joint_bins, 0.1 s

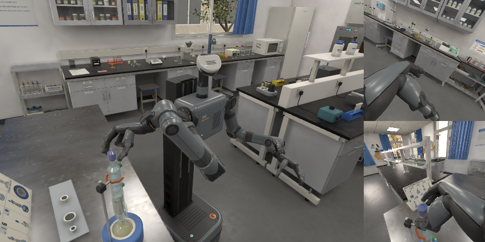R joints 66 18 59 114 -97 -87 62, 196 -621 446, 12 -67 -74, -96 -27 9, 46, tips 17 16 123, 26 78 125, 6 78 125, -13 41 66. L joints -4 26 -2 114 -134 43 -130, 561 126 119, 35 -79 -51, -91 -41 -1, 96, tips 17 13 122, 29 -106 123, 6 -107 125, -18 -107 121. Torso joints 607. Base. Camera 777 -890 887, -62 63 -46, 70 71 3

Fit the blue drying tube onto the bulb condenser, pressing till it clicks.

128 128 128 128 128 128 128 122 128 128 128 128 128 128 128 128 128 128 128 128 128 128 128 128 128 128 128 255 128 128 128 128 128 128 128 128 128 128 128 128 128 128 128 128
